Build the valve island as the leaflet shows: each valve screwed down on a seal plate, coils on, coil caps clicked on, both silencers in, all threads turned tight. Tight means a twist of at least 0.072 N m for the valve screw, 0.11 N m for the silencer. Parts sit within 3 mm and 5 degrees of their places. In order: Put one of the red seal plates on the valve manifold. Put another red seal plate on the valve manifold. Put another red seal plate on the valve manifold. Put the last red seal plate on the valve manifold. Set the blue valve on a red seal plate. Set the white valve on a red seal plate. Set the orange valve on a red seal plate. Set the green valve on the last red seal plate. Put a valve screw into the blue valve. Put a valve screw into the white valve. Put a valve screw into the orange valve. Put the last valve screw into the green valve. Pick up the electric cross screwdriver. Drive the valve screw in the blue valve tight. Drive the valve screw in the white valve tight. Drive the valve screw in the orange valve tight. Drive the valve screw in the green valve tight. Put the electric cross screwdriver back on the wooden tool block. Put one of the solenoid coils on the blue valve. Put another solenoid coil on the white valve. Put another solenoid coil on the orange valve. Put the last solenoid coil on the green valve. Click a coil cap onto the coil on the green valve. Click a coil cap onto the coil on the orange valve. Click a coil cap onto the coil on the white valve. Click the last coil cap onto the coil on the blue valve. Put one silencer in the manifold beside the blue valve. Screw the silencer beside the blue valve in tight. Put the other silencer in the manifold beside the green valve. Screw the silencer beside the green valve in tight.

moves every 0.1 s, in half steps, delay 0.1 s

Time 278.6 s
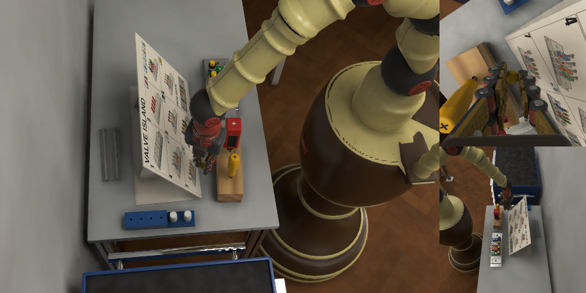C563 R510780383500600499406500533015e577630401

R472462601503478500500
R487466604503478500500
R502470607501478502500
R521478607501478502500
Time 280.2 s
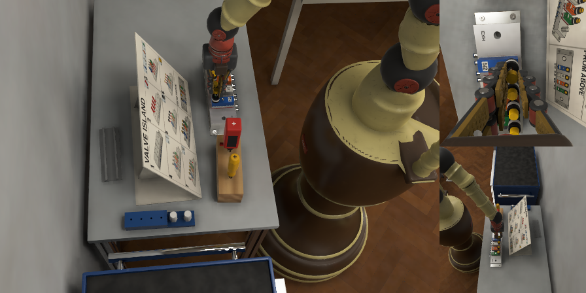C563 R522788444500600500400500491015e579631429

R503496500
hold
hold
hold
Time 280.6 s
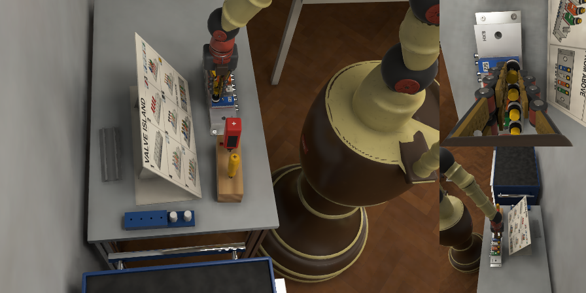C563 R523788444500600500400500491015e579631429

hold
R503496497
hold
hold
hold
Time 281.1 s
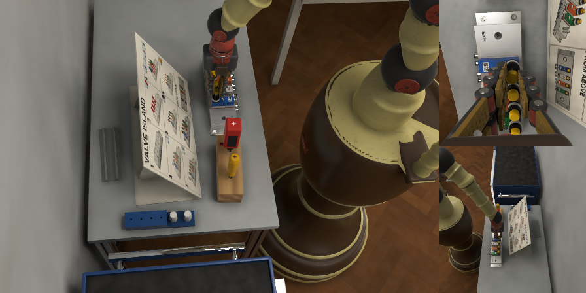C563 R523788443500600500400500491015e579631428

R502504499
R502510499
R503514500
R503512500
hold
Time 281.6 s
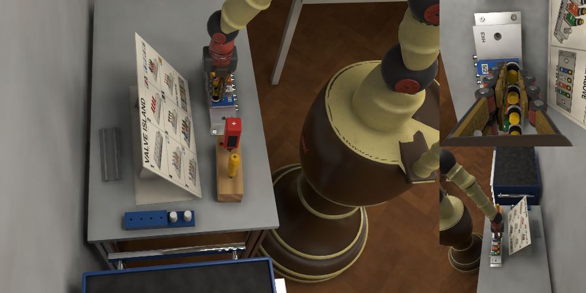C563 R523791443500600500400500491015e577633429

hold
hold
R502504499
R502512499
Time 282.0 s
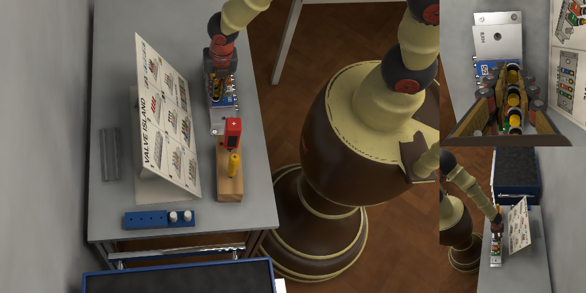C563 R523791443500600500400500491015e576633429

R502516499
R502516499
hold
hold
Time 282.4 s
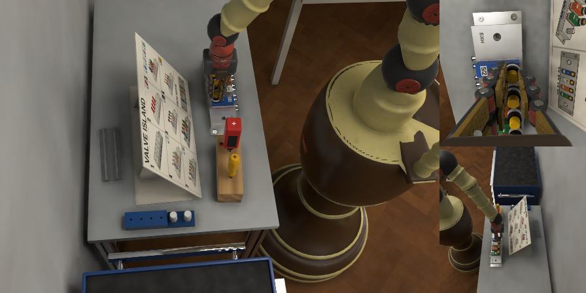C563 R523793443500600500400500491015e575634429

hold
R503502500
R503494500
R503492500
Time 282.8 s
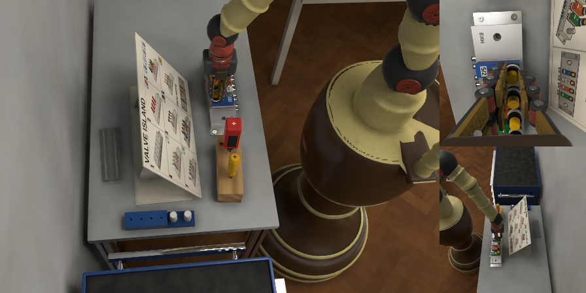C563 R523793443500600500400500491015e576634429

hold
hold
R502494499500500500510
R502496499500500500508
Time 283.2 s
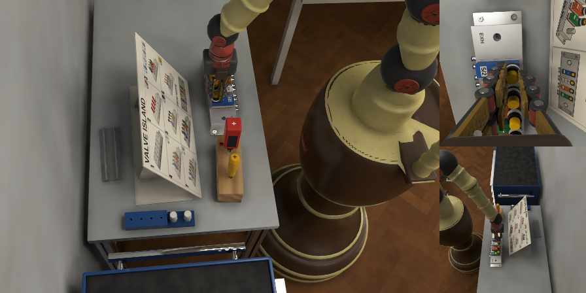C563 R523793443500600500400500491015e576634429

hold
R503498500
hold
hold
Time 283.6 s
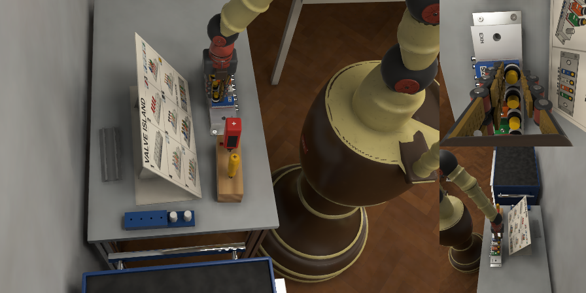C563 R523793443500600500400500491023e576634429

hold
hold
R502478499
R501456494500498500509
R487434477500488500500
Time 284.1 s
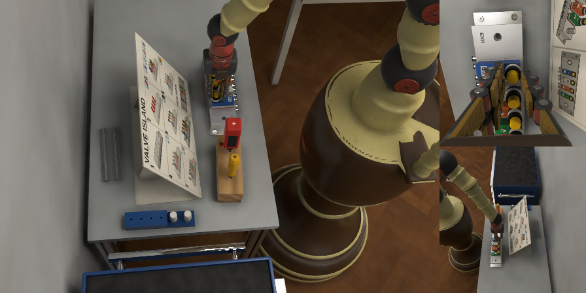C563 R523792443500600500400500491023e577633429

R473424455500478500500
R459428435500470500500
R453442424500466500500
R454456422499462498500
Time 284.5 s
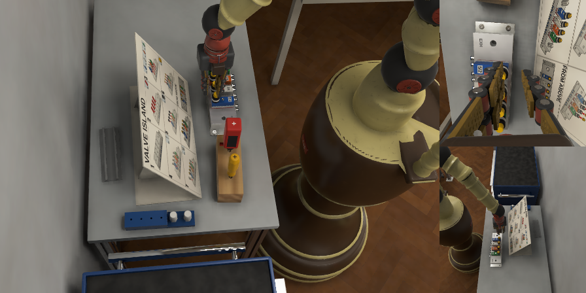C563 R516776433500600500404500474031e583626421

R454462422499462498500
R460468419499462498500
R464470418498462501500
R470476419498462501500
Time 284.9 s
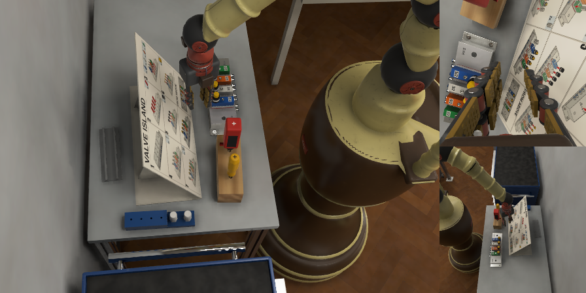C563 R507769418501600501413501451032e581625415

R474480418498462501500
R477484418497462500500
R482486419497462500500
R488490416498462501500
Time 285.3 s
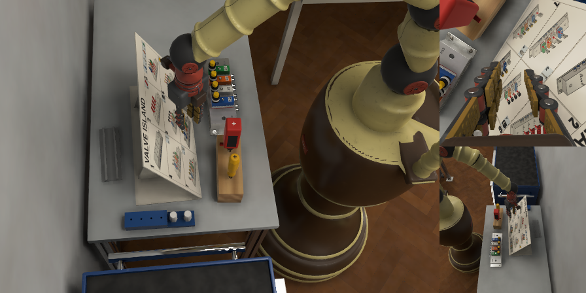C563 R501765401500600501430501429032e579626408

R495492416498462501500
R500498415498462501500
R503502415497462500500
R507510414497462500500
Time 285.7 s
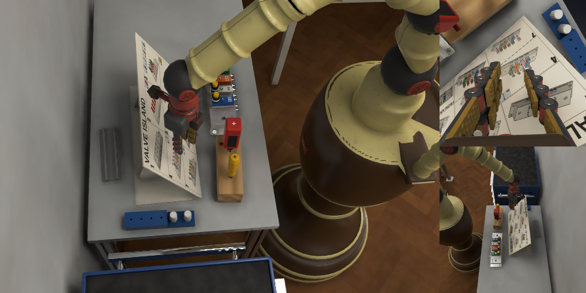C563 R499764382500600501453501412032e578627400

R510516411498462501500
R516530412498462501500
R517544416497464500500
R514564432497470500500
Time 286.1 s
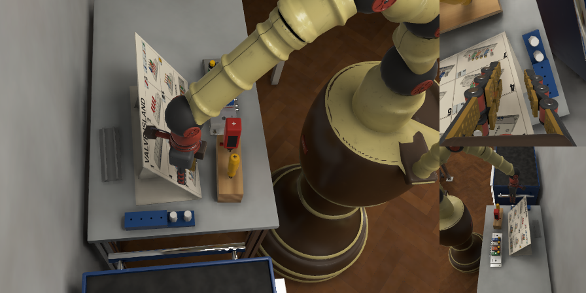C563 R501769363500600501479501402032e576630391

R511584447497478500500
R508596472498488501500
R505594493
R503574503
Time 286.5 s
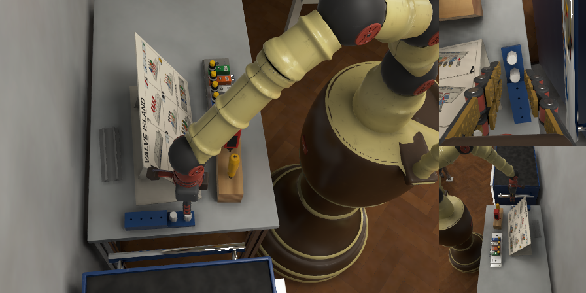C563 R504789350500600501497501400032e567643380

R502550506
R501522504
hold
hold
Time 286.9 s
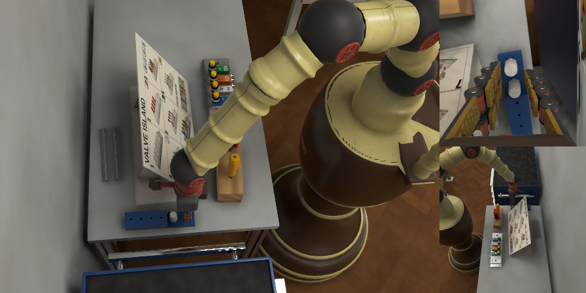C563 R504798351500600501497501400032e564647379

R503498503
hold
hold
R501496504
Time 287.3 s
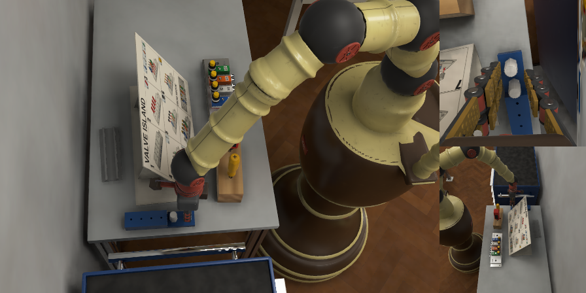C563 R504798351500600500497500400032e564647379

R502496506
hold
hold
hold
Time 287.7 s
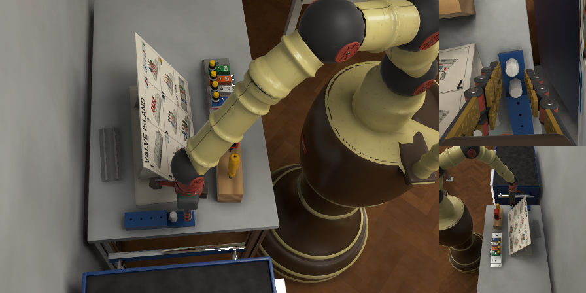C563 R504798351500600500496500400032e564647380

R501520502
R500540503499500498500
R501540504
R500522503
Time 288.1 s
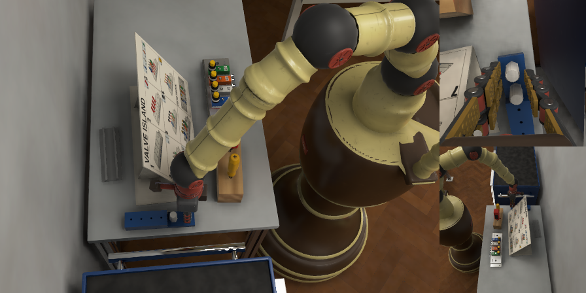C563 R503804351501600500496500400032e562650379

hold
R504498502
hold
R501496502500500500485
